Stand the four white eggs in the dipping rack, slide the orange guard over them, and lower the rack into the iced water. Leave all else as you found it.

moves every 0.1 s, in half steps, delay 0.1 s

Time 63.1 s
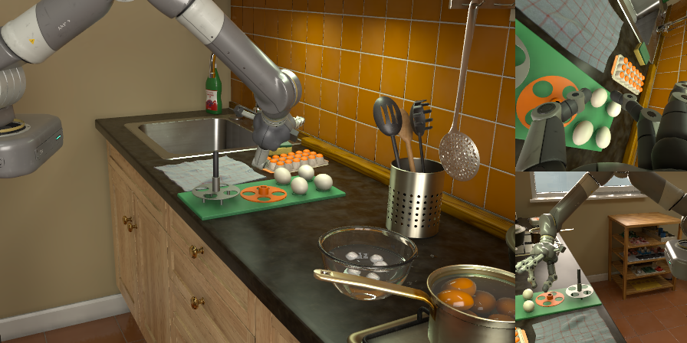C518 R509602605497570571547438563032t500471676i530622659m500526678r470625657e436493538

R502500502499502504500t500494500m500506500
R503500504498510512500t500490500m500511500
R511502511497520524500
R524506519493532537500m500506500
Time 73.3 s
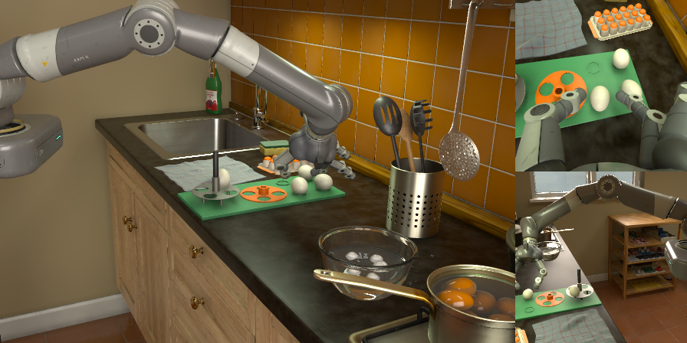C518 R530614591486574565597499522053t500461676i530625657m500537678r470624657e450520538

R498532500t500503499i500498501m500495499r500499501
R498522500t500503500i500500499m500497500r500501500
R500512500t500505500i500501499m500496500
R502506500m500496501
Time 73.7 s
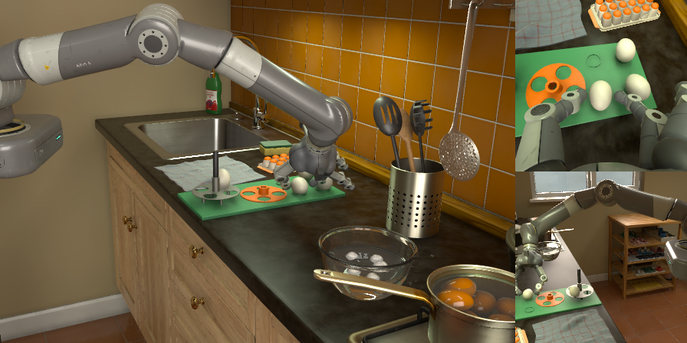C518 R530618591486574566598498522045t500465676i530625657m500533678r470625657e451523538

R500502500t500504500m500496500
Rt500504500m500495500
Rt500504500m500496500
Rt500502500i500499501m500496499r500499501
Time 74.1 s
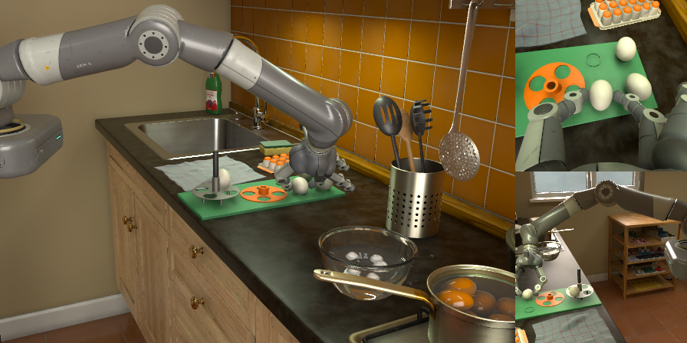C518 R530619591486574565598498522039t500468676i530625656m500530678r470625657e451523538

Rt500504499i500495505m500492498r500496503
R500500500t500506498i500493506m500488496r500493506
R500496500i500493506m500489497r500493506
R500480500t500508498i500492506m500488497r500492506
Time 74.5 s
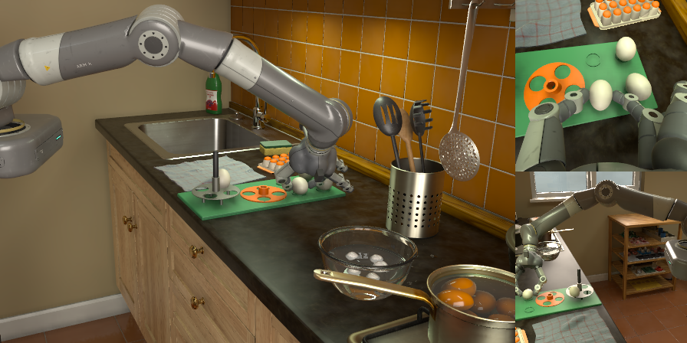C518 R530618591486574565598498522037t500468676i530619662m500528677r470619662e451523538

R498462500501500496500i500492506m500489497r500492506
R490458497504500484500i500492506r500492506
R481460493506500472500i500492505r500492505
R475464491505502464500i500492505r500492505
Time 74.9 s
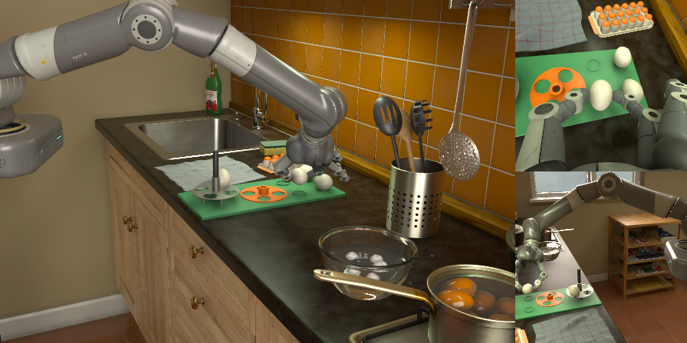C518 R528610591495574567597486522037t500468676i530610669m500528678r470610669e446511534

R471470490501502458500i500492505r500493504
R467476492498502453500i500492504r500493504
R463478491494502451500e435426455
R457480488488502452500i500496502r500495503
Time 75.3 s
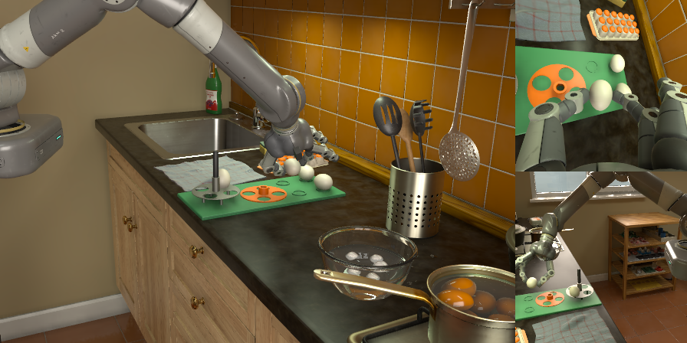C518 R521604589523571566586454521037t500468676i530600674m500528678r470601674e432493523

R457484488481502457500i500495502r500496502
R459488489479502461500
R461490491478504465500
R461492491476504469500
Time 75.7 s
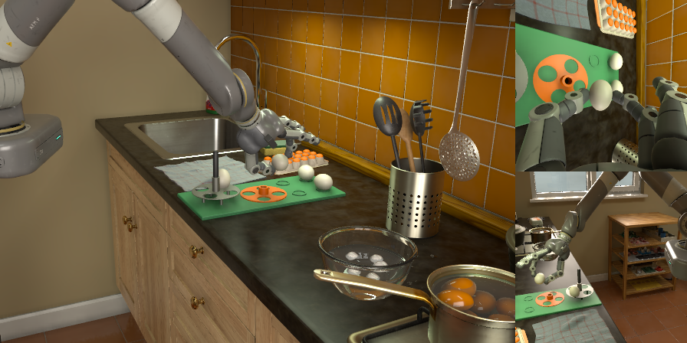C518 R513601587546570554569433528037t500468676i530595676m500528678r470597676e419487509

R459490491472502470500r500499500e468514439
R459488491466504469500e475496475
R455490490460506469500e486472518
R452492494453506470500r500498501
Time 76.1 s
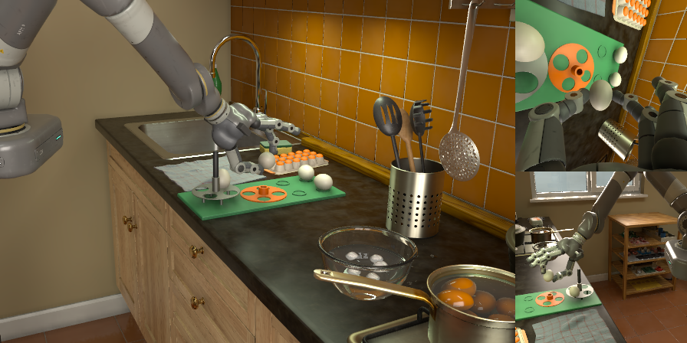C518 R502599584566568531551429548037t500468676i530595676m500528678r470596676e413485502

R452496494449506475500
R455500492446506481500e507444620
R461500491445508489500e508456622
R465502491444510495500e513472619
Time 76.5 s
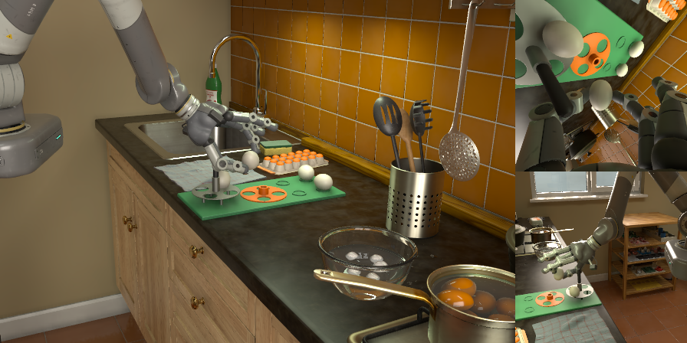C518 R493599582575566505546444569037t500468676i530595676m500528678r470594677e415474524

R469504494443508501500e518488611
R470506496445510505500e525502602
R476510497446510509500e531514591
R480516499450510516500e534526581
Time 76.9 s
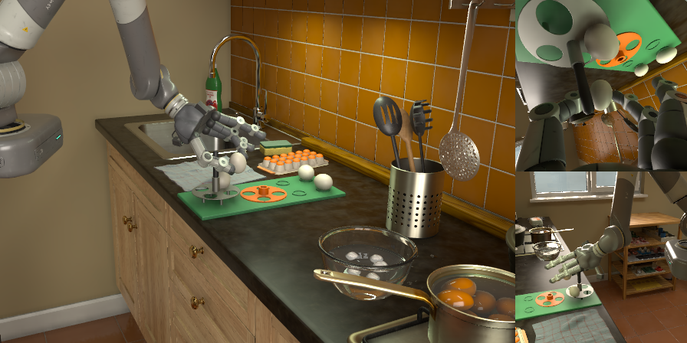C518 R486600579572564473551477583037t500468676i530595676m500528678r470594677e420474545

R484520500462508515500e532528563
R490520501474506511500e529526544
R496516499487504506500
R500510500496502503500
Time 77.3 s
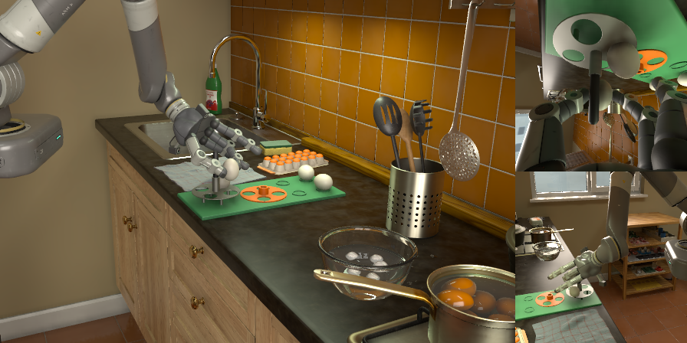C518 R483604579565562457555500583037t500468676i530595676m500528678r470594677e425479555

R502504500498502500500
hold
hold
hold
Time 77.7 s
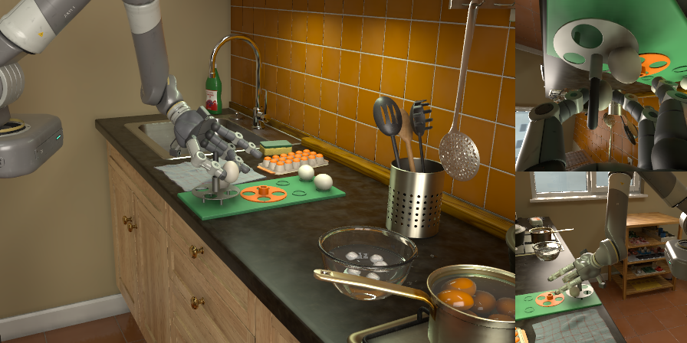C518 R483605579565562456556501583037t500468676i530595676m500528678r470594677e426480556

R498510500
R498522502
R500528502
R502528502
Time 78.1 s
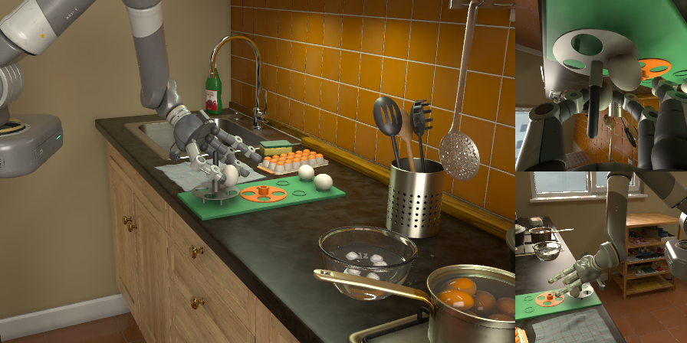C518 R483610579565562456556501583037t500468676i530595676m500528678r470594677e429483557

R500524500
R500520500t500506498m500492498
R498512500t500502500m500497500
R500504500t500499500m500501500
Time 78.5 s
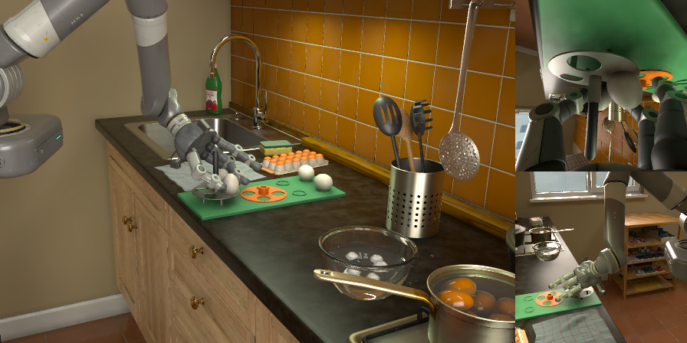C518 R483614579565562456556501583038t500468676i530595676m500529678r470594677e432486559

Rt500498500m500502500
R500500500500502500500t500496500m500503500
Rt500495500m500504500
Ri500514493m500505500r500515492
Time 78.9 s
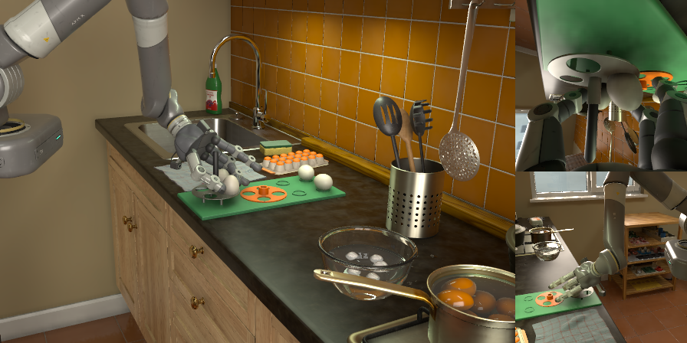C518 R483614579565562455557500582044t500465676i530595676m500532678r470594677e432487559

Ri500520489r500522487
R500496500t500498500i500522486m500503500r500522486
R500482500t500498500i500515489m500502500r500515489e492488487
R498462500i500511491r500510492
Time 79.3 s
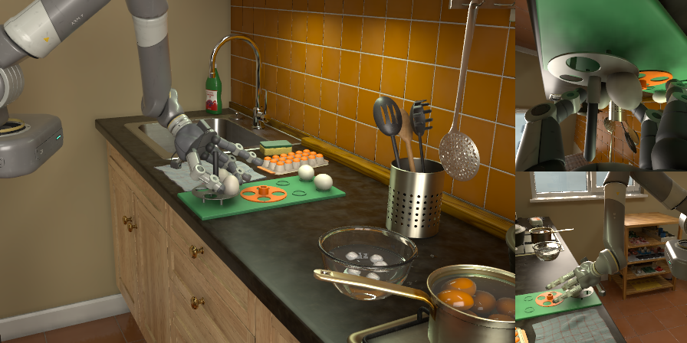C518 R483611579564562455557501582052t500462676i530619662m500536678r470619662e431486558

R498434498r500507494
R502414500502502498500i500504497
R507404505511510493500i500502498e432438479
R513404512520524488500i500501499e435448486
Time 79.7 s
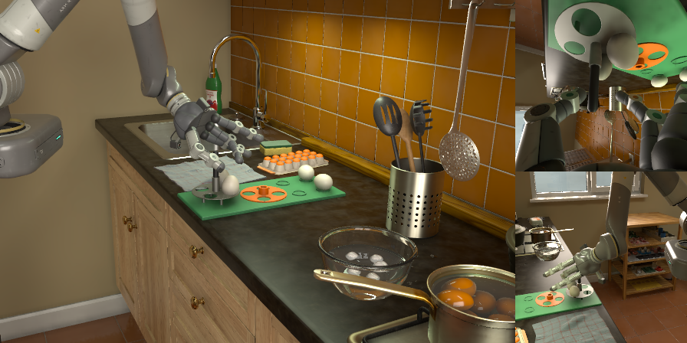C518 R484594580565562456559496581052t500461676i530624657m500537678r470624657e418473554

R522420519531540480500
R529440526540550471500
R536456531545556467500
R540468533547558466500
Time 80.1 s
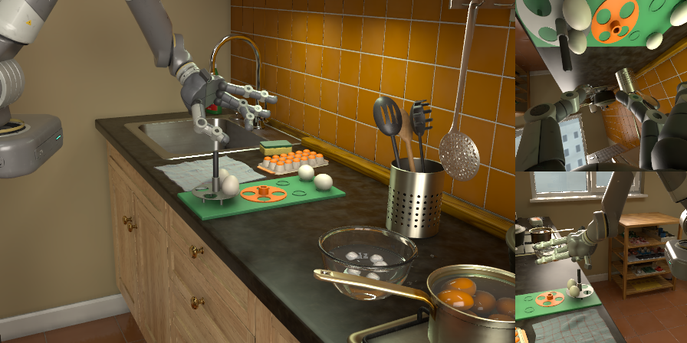C518 R491579586559564451580458542053t500461676i530624657m500537678r470624657e411468557

R544480536545558463500
R547490540543556463500
R549498545541556463500
R551504545541556463500e539538541
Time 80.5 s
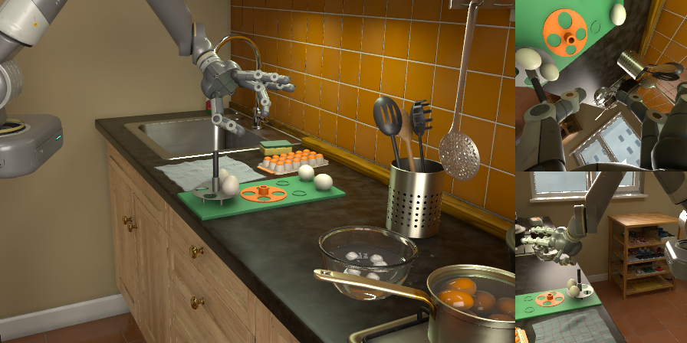C518 R500577594555564447573432494053t500461676i530624657m500537678r470624657e417473565

R553512545539556461500e541544544
R553520543539556461500
R552524547539556461500
R552526547537556460500
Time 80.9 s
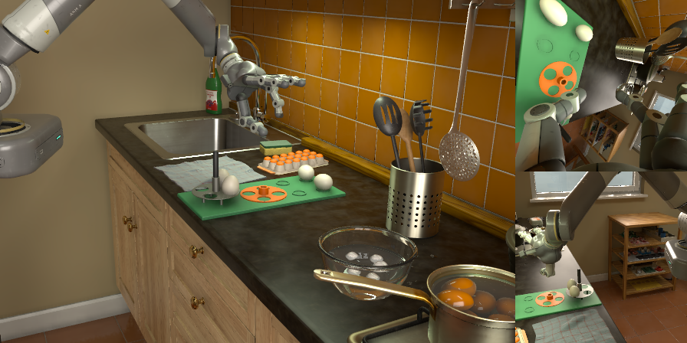C518 R513582605549566443531426441053t500461676i530624657m500537678r470624657e425484576

R551530545536556458500
R551534543534556458500
R549536543534556456500
R545538540534556456500
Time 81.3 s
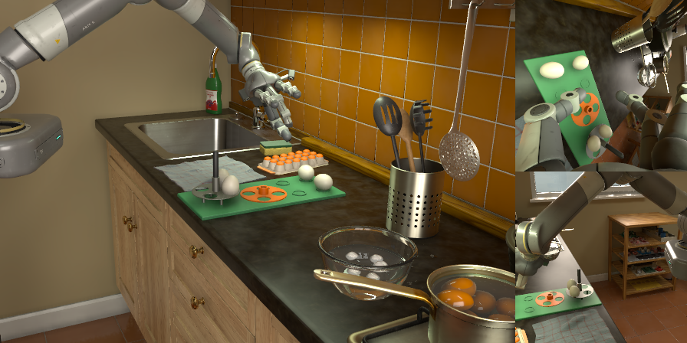C518 R524589615543567439476443421053t500461676i530624657m500537678r470624657e431500590

R540540535534558456500
R538540531532558456500
R534540531530554455500e515588538
R527540526525550459500e519592523
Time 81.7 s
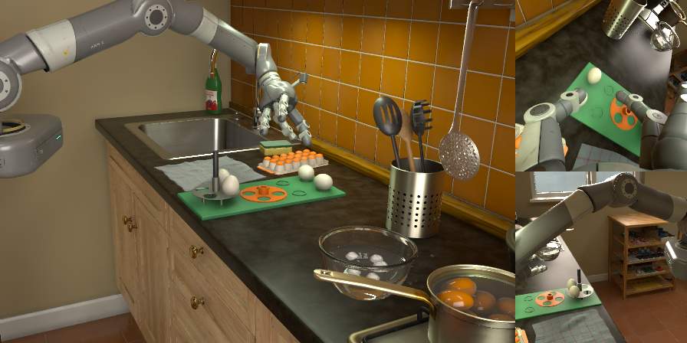C518 R532599622538568437429478433053t500461676i530624657m500537678r470624657e435519601

R520536517520538470500e519580510
R515532510513524479500e511560506
R508520503506512489500e506536501
R504510501e502516496
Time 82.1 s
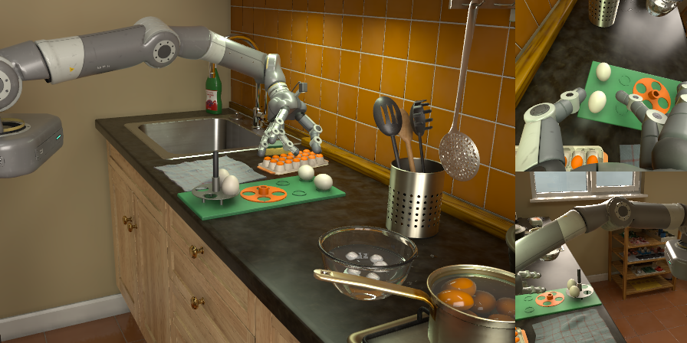C518 R534605624536568436417493445053t500461676i530624657m500537678r470624657e438534603

R502502500
hold
hold
R500518500
R500534500
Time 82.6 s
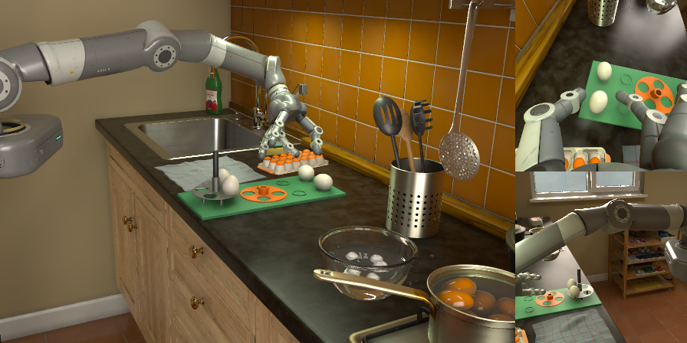C518 R535605624536568436417493445053t500461676i530624657m500537678r470624657e439536603

R500548502
R500548500m500499500
R500542500t500503499i500499501m500495499r500499501
R502530500t500503500i500501500m500497500r500501500
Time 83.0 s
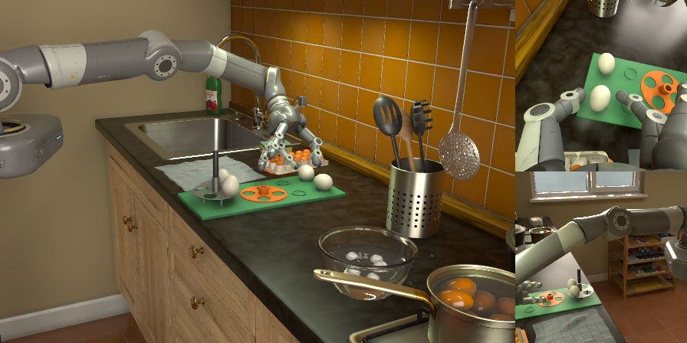C518 R535615624536568436417492445052t500461676i530624657m500536678r470624657e439543604

R500518500t500505500m500495500
R500506500m500496500
R500502500t500504500m500495500
Rt500504500m500495500
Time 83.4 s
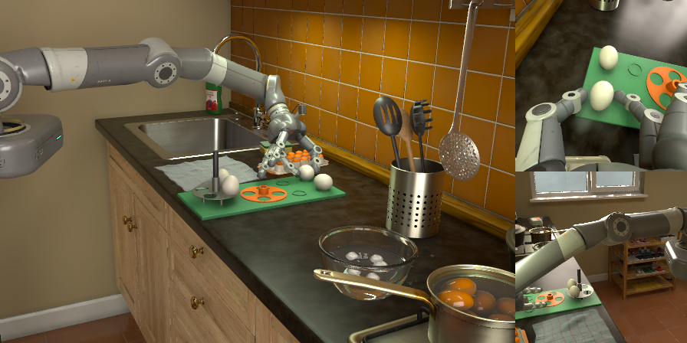C518 R535619624536568436417493445042t500465676i530624658m500531678r470625657e438546605

Rt500504500
Rt500501500m500499500
Rt500503499i500500499m500494498r500497503
Rt500505499i500496503m500489497r500493506
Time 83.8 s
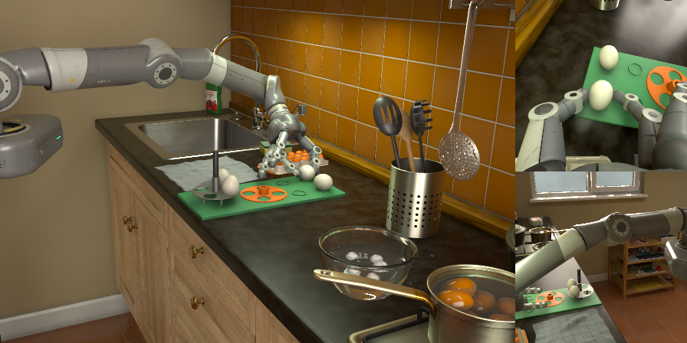C518 R535619624536568436417493445039t500467676i530623659m500529678r470625657e438545605

R500496498t500507498i500492506m500488496r500493506
R498480498t500508498i500493506m500488497r500492506
R496464498500496502500i500495504r500492506
R485458494495486509500i500498502r500492506
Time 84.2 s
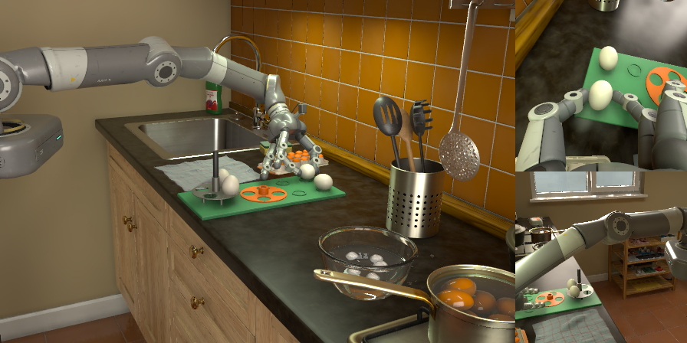C518 R534615624537568437418492443037t500468675i530611668m500528678r470615665e439540603

R474462486490476517500i500497502r500492505
R466462483487472523500r500492505
R456462478482462528500r500492505
R449462475477452535500r500492505
